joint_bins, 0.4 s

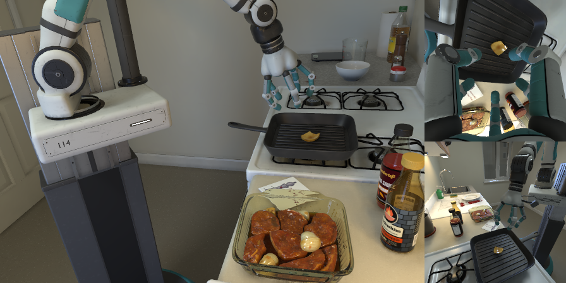R joints -73 22 110 0 28 61, 231 556 1096, 10 32 -94, 97 18 17, 79, tips 0 -48 146, 45 -15 146, 28 39 146, -28 39 147, -46 -15 147. Torso joints 796. Camera 946 -48 1440, -81 38 -45, 47 88 -10

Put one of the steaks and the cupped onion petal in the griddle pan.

done
